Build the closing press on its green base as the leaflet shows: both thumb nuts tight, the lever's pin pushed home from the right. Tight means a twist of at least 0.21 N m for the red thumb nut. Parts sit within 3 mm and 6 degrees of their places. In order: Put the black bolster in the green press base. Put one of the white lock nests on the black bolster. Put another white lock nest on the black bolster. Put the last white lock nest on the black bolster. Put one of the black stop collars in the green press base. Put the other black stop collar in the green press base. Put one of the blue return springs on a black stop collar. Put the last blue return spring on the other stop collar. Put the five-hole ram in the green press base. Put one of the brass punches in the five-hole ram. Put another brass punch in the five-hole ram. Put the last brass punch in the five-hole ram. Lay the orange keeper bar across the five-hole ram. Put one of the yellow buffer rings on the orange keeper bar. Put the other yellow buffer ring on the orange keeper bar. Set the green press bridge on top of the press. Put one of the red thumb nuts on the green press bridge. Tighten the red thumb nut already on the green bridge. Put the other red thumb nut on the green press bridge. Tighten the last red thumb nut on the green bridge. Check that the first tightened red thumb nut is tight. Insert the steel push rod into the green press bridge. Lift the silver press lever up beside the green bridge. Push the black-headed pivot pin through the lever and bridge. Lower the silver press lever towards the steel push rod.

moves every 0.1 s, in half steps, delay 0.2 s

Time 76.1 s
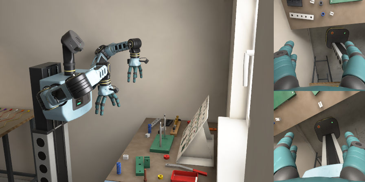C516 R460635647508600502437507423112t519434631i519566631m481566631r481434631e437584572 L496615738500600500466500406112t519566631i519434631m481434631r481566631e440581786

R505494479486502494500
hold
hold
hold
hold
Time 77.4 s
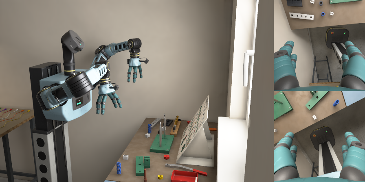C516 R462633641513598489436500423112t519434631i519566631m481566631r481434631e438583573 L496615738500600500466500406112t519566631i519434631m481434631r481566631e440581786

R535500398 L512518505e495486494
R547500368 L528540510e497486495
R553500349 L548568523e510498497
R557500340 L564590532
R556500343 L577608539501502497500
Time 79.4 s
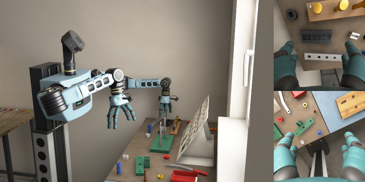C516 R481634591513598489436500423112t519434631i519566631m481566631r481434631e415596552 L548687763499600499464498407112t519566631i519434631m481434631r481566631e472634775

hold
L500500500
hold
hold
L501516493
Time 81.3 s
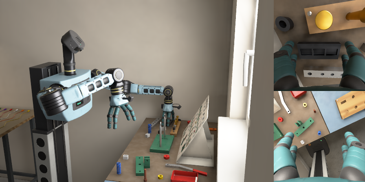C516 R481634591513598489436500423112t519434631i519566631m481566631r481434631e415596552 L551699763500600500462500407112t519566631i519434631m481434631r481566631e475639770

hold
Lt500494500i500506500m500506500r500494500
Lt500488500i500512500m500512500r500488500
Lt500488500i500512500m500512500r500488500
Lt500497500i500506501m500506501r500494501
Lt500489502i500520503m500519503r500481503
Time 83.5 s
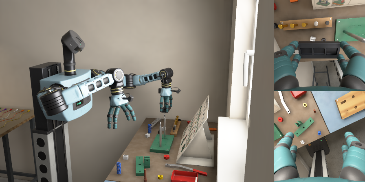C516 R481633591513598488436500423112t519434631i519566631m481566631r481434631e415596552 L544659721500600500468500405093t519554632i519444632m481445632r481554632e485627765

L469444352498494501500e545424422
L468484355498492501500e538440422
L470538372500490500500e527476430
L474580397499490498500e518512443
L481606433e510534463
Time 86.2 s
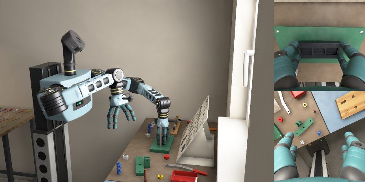C516 R481634591513598489436500423112t519434631i519566631m481566631r481434631e415596552 L535694677500600500476500403093t519554632i519444632m481445632r481554632e496628742

hold
L498496501i500539499m500539499r500463499
hold
hold
hold
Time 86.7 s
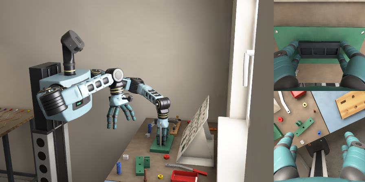C516 R481634591513598489436500423112t519434631i519566631m481566631r481434631e415596552 L535694677500600500476500403093t519554632i519444632m481445632r481554632e496628742

hold
hold
L497498499
hold
L497500499501500502500
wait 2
L498500501
hold
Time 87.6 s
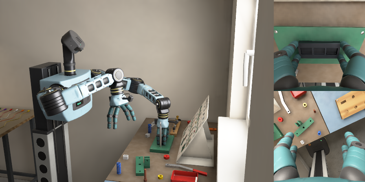C516 R481633591513598489436500423112t519434631i519566631m481566631r481434631e415596552 L535694677500600500476500403093t519554632i519444632m481445632r481554632e496628742

L496500502
hold
L496500500
hold
L497498499
L499496498
L500498500
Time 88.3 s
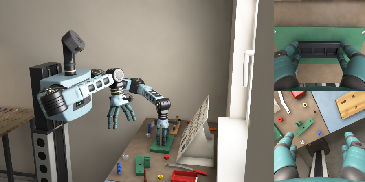C516 R481634591513598489436500423112t519434631i519566631m481566631r481434631e415596552 L535695677499600500476500403093t519554632i519444632m481445632r481554632e496629742

L501498502
L499500503
L497502504
hold
L495502503
L496500500
hold
L498500501
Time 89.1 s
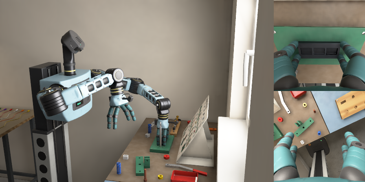C516 R481634591513598489436500423112t519434631i519566631m481566631r481434631e415596552 L535695677499600500476500403093t519554632i519444632m481445632r481554632e496629742

hold
hold
L498496501500500500500
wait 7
L498498501t500481502i500532501m500531501r500471501
Lt500493502i500512502m500512502r500489502
Lt500501500i500499500m500499500r500501500
Lt500503500i500497500m500497500r500503500
Lt500504500i500495500m500495500r500504500
hold
Lt500503500i500498500m500498500
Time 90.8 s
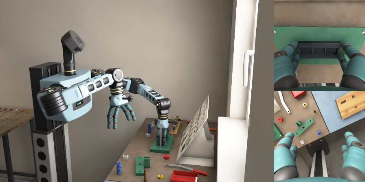C516 R481634591513598489436500423112t519434631i519566631m481566631r481434631e415596552 L535695677499600500476500403098t519556632i519442632m481442632r481557632e496629742

Lt500503500i500499500m500499500r500502500
L498498501r500502499
L498480501i500499499m500499499r500502499
L498460501t500501499r500502499
L498438501
L498424501i500499500m500499500
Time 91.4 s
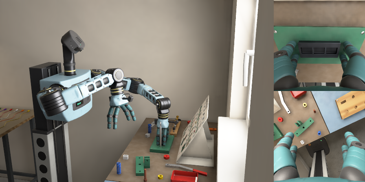C516 R481634591513598489436500423112t519434631i519566631m481566631r481434631e415596552 L535693677499600500476500403107t519562632i519438631m481438631r481562631e496628742

L498416501
L498412501
L498410501
L498410501
L498410501
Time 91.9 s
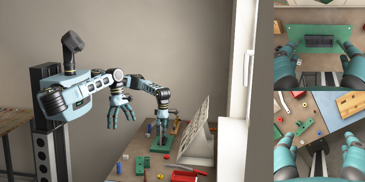C516 R481634591513598489436500423112t519434631i519566631m481566631r481434631e415596552 L535678677500600500476500403109t519563631i519437631m481437631r481562631e496623743

L498412501
L497422499
L497436499
L498458501
L496476502
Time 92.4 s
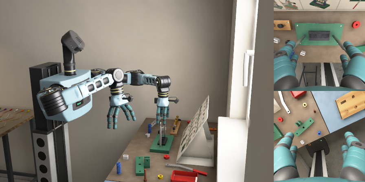C516 R481634591513598489436500423112t519434631i519566631m481566631r481434631e415596552 L535661677500600500476500403109t519563631i519437631m481437631r481562631e497616743

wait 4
L498500501
hold
L499502503
hold
hold
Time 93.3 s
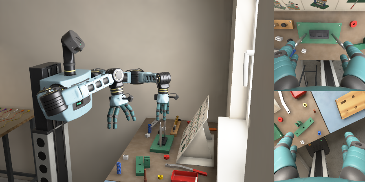C516 R481634591513598489436500423112t519434631i519566631m481566631r481434631e415596552 L535657677499600500476500403109t519563631i519437631m481437631r481562631e498614743

hold
L475500508502486499500t500494500i500504500m500504500r500495500
L449502515504468498500t500487500i500512500m500512500r500488500
L423516531506446499500t500487500
L409534547509430500500t500488500i500511500m500511500r500489500
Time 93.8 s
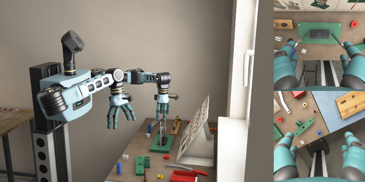C516 R481634591513598489436500423112t519434631i519566631m481566631r481434631e415596552 L535657677499600500477500403107t519562631i519438631m481438631r481562631e497615743

L416562564510426502500t500487500i500511499m500510499r500489499
L429588575510426502500t500487500i500511500m500511500r500489500
L444604583509430504500t500488500i500511500m500511500r500488500
L454612585507434505500t500488500i500512500m500512500r500488500
L461608581506440503500t500488500i500512500m500512500r500488500
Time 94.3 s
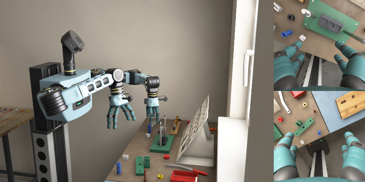C516 R481634591513598489436500423112t519434631i519566631m481566631r481434631e415596552 L520666687500600505521505402070t519541631i519455631m481454631r481545631e492618755

L466596574506448503500t500488500i500512500m500512500r500488500
L472576559505460502500t500495500i500512500m500512500r500488500
L479556542504470503500t500495500i500511500m500511500r500493500
L488532524i500506500m500506500r500495500
Lt500499500i500502500m500502500r500498500
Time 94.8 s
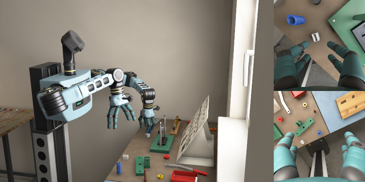C516 R481633591513598489436500423112t519434631i519566631m481566631r481434631e415596552 L512688703494599508559510420036t519524631i519472631m481472631r481527631e483624768

Lt500495499i500507498m500507498r500491498
L496500502500498500500t500499500i500501500m500501500r500499500
L498500501t500496499i500507498m500507498r500494498
Lt500502501i500499501m500499501r500501501
L497510499500502500500
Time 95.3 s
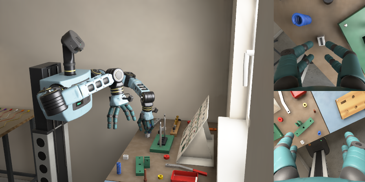C516 R481634591513598489436500423112t519434631i519566631m481566631r481434631e415596552 L511691706493599508564511424024t519520631i519479631m481479631r481521631e482624769

L496530497500506500500m500498501r500502501
L498544496
L499546498i500499500
L497536499
L498522501499502498500
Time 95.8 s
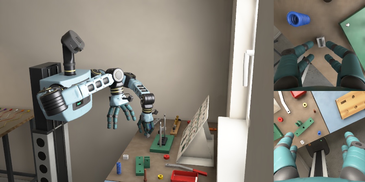C516 R481634591513598489436500423112t519434631i519566631m481566631r481434631e415596552 L510695705493599509562511423027t519522631i519479631m481479631r481521631e482626769

hold
hold
hold
L497496499
L495494498
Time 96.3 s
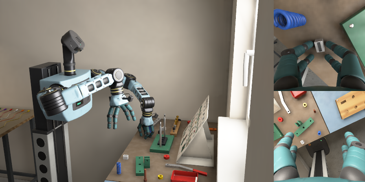C516 R481634591513598489436500423112t519434631i519566631m481566631r481434631e415596552 L511699705493599508562511422027t519522631i519478631m481479631r481521631e482627768

hold
hold
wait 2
Lt500494500i500506500m500505500r500495500
hold
Lt500494500m500506500r500495500
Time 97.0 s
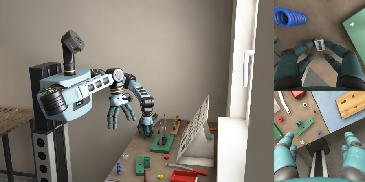C516 R481634591513598489436500423112t519434631i519566631m481566631r481434631e415596552 L510699705493599508562511422027t519522632i519478631m481479631r481521631e482627768

Lt500495500i500506500m500506500r500495500
Lt500496498i500505498m500505498r500496498
Lt500491496i500514494m500512495r500488495
Lt500487493i500521490m500518491r500482491
Lt500487494
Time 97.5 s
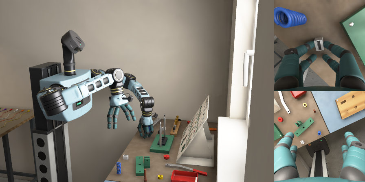C516 R481634591513598489436500423112t519434631i519566631m481566631r481434631e415596552 L510699705493599508562511422016t519515632i519484632m481486631r481515631e482627768

L501484497500498500500t500486494i500521490m500511494r500488494
L504460491501496502500e512482492
L517438467499484503500i500522490e522486477
L537428432497468504500t500487495e541494445
L560430402497452506500e555500415
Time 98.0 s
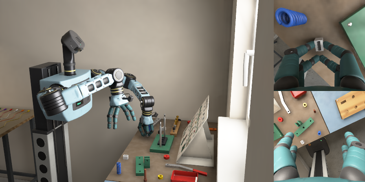C516 R481634591513598489436500423112t519434631i519566631m481566631r481434631e415596552 L510697704493599508562511422012t519514630i519485631m481495627r481506627e483626768

L579436387495442507500e560500395
L595456397493440508500
L606482423492444506500
L594512451493456504500
L564536476496472500500
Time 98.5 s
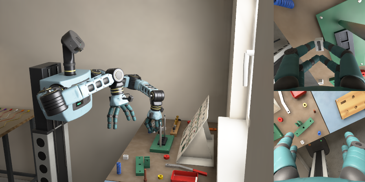C516 R481634591513598489436500423112t519434631i519566631m481566631r481434631e415596552 L523684687487599503582513445012t519514630i519485631m481495627r481506627e493625752

L534540492
hold
L504514500
hold
L498502501
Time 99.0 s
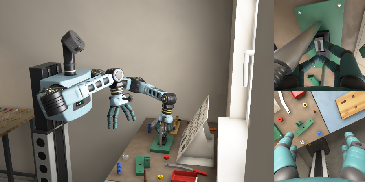C516 R481634591513598489436500423112t519434631i519566631m481566631r481434631e415596552 L536689680484599497591514462012t519514630i519485631m481495627r481506627e496628741

hold
hold
L498500505494498501500
L499500507488496504500
L499504507
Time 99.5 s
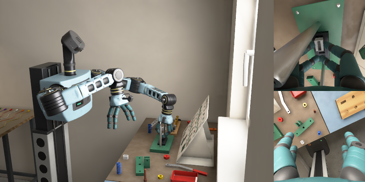C516 R481634591513598489436500423112t519434631i519566631m481566631r481434631e415596552 L536689680485599497592513462012t519514630i519485631m481495627r481506627e496628741

L498506505493498504500
L500506504
L502504504
L502504504502500499500
L499506503504500498500
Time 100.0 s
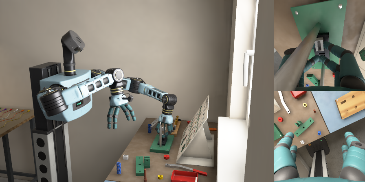C516 R481634591513598489436500423112t519434631i519566631m481566631r481434631e415596552 L536690681483598491592513463012t519514630i519485631m481495627r481506627e495629744

L496508502506500495500
L496510500507500492500
L496510500
L497508499504502495500
hold
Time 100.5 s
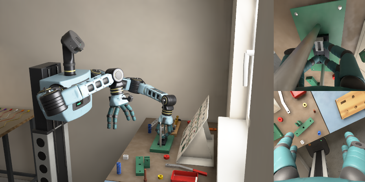C516 R481634591513598489436500423112t519434631i519566631m481566631r481434631e415596552 L536691681486599495592511463012t518514630i519485631m481495627r481506627e495629743

hold
hold
L498500501
hold
hold
hold
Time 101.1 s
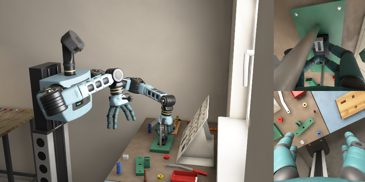C516 R481634591513598489436500423112t519434631i519566631m481566631r481434631e415596552 L536692681487599497592511463012t519514630i519485631m481495627r481506627e495629743

hold
hold
L498494501
L498490501
L500486500
L498486501
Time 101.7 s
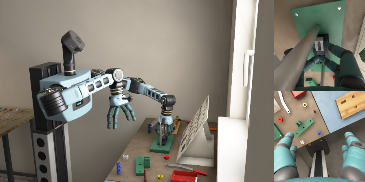C516 R481634591513598489436500423112t519434631i519566631m481566631r481434631e415596552 L536691681487599496592511463012t519514630i519485631m481495627r481506627e495629743

L498488501
hold
hold
hold
hold
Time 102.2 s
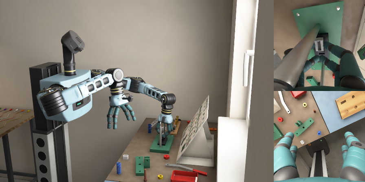C516 R481634591513598489436500423112t519434631i519566631m481566631r481434631e415596552 L536689681487599496592511463012t519514630i519485631m481495627r481506627e495628743

L488472504
L472452508499500498500
L432456521
L395482536
L376522555
L377554568t500487495i500522489
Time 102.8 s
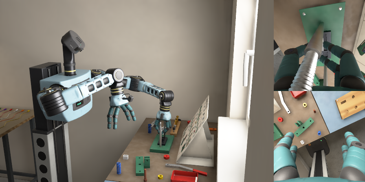C516 R481634591513599489436500423112t519434631i519566631m481566631r481434631e415596552 L533684682488599496592510463012t519514630i519485631m481495627r481506627e495626747

L400568563499500503500
L425568550
L455556530
L475544517
L490526507500500500500
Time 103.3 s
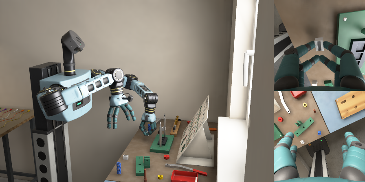C516 R481633591513598489436500423112t519434631i519566631m481566631r481434631e415596552 L512692694489599495592509463012t518514630i519486630m481495627r481506627e485627765

hold
hold
hold
hold
L498500501t500493498i500511496m500505498r500495498
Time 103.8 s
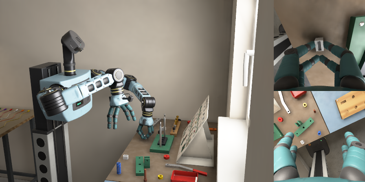C516 R481634591513598489436500423112t519434631i519566631m481566631r481434631e415596552 L509698696488599495592509463012t518514630i519486630m481495627r481506627e483629766

Lt500499500i500499500m500499500r500499500
Lt500502500i500498500m500498500r500502500
Lt500504500i500496500m500496500r500504500
Lt500505500i500497500m500496500r500505500
Lm500497500
Li500498500m500493502r500506502
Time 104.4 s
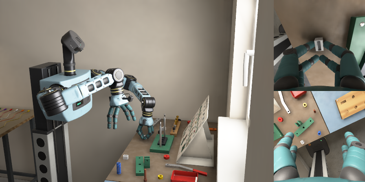C516 R481634591513598489436500423112t519434631i519566631m481566631r481434631e415596552 L509698696488599495592509463018t518517631i519483631m481492628r481508627e483629766

Lm500492503r500507503
Li500499500m500491503r500508503
Li500499500
Lt500501500m500496501r500504501
Lr500503501
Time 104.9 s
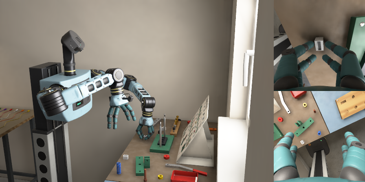C516 R481634591513598489436500423112t519434631i519566631m481566631r481434631e415596552 L509698696488599495592509463024t518520631i519480631m481484630r481516630e483629766

Lm500498500
hold
L497496499i500499500r500501500
L497482499
L497466499
L498456501504504498500
L497454499508510498500
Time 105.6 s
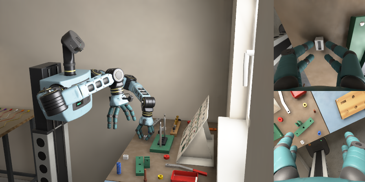C516 R481634591513598489436500423112t519434631i519566631m481566631r481434631e415596552 L509698695488599495592509463026t518521631i519479631m481479631r481521631e483629767

L496466500512516496500
L495480498516522496500
hold
L496496500508510498500
hold
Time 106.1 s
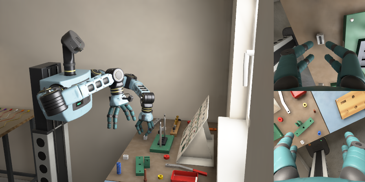C516 R481634591513598489436500423112t519434631i519566631m481566631r481434631e415596552 L508690695490599502589510455026t518521631i519479631m481479631r481521631e485627764

hold
hold
hold
L498520501
L498540501
L498548501
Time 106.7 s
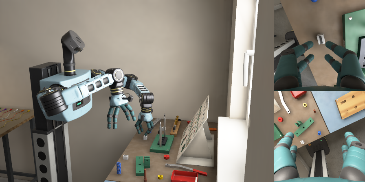C516 R481634591513598489436500423112t519434631i519566631m481566631r481434631e415596552 L508690696491599505588511453026t518521631i519479631m481479631r481521631e486627764

L498544501
L498530501
L498516501
hold
hold
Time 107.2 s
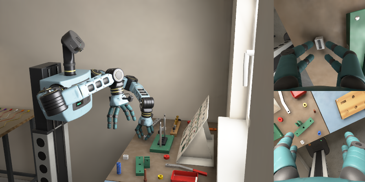C516 R481634591513598489436500423112t519434631i519566631m481566631r481434631e415596552 L508698696491599505588511453026t518521631i519479631m481479631r481521631e486630763

hold
Lt500495500i500505500m500504500r500495500
hold
Lr500495500
Lt500495500i500505500m500504500r500495500
Li500505500m500504500r500495500
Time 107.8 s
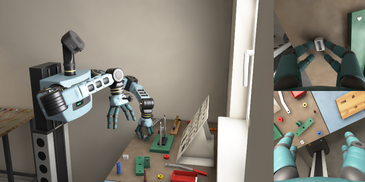C516 R481634591513598489436500423112t519434631i519566631m481566631r481434631e415596552 L508699696491599505588511453020t518518631i519481631m481481631r481518631e486630763

Lt501500500i500501500
Lt500497499i500505498m500502499r500497499
Lt500492496i500513494m500510496r500490495
Lt500486494i500521491m500517492r500483491
Lt500485494i500522490m500518492r500482491
